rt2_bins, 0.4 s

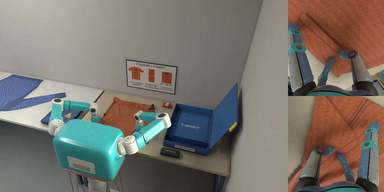R 460 -196 15, 1 0 -100, 3 100 0, 12, tips 0 -13 123, 91 0 113, 0 13 123, -93 0 111. L 438 212 16, 0 0 -100, -4 -100 0, 13, tips 0 13 123, 96 0 109, 0 -13 123, -93 0 111. Base. Camera -911 -691 1456, 77 26 -58, 31 -95 -1

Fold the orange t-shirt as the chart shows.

0 125 129 128 128 128 128 216 128 128 128 128 128 128 128 128 129 128 128 128 126 129 128 128 128 127 225 128 128 128 128 128 128 128 127 128 128 128 128 128 128 128
